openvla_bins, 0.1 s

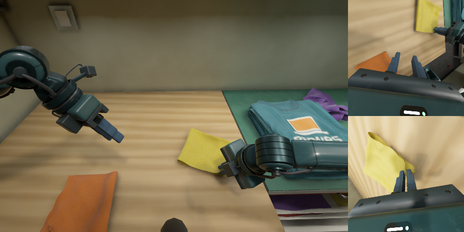R 152 161 517, -21 43 88, 41 86 -32, 7. L -148 48 413, 47 62 63, 77 5 -63, 32. Base. Head 0 40. Camera 1279, 0 -77 -64

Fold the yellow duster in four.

128 128 127 126 129 127 34 128 128 128 128 128 128 74 128 128 128 128 128
